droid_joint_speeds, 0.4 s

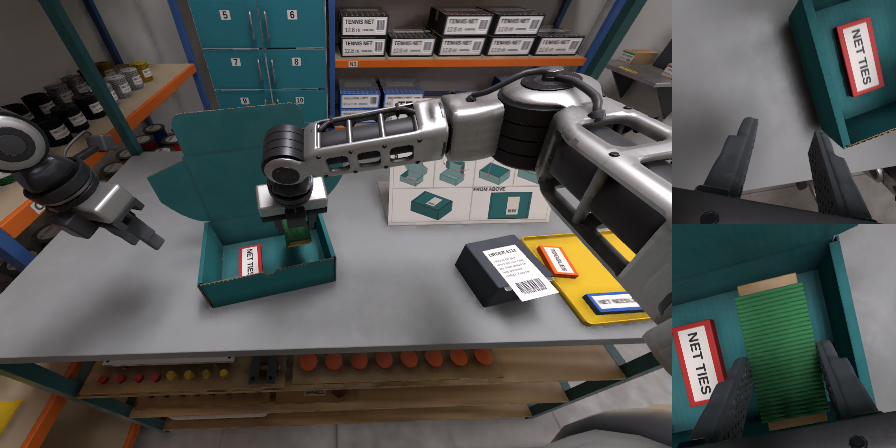R joints 90 20 -102 92 69 -74 79, 510 -41 117, 34 -1 -94, -2 -100 0, 49. L joints 72 50 -68 97 81 -85 13, 496 214 161, 15 -19 -97, -52 -85 9, 40. Torso joints 474. Base. Head -15 45. Camera 119 -20 500, 68 -18 -71, -26 -97 0

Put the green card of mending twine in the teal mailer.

[-0.33, -0.20, -0.24, -0.35, -0.28, 0.34, 0.09, 0.64, 0.00, 0.01, 0.00, 0.00, 0.00, 0.00, 0.00, 0.64, 0.000, 0.000, 0.000, 0.000, 0.00, 0.00]
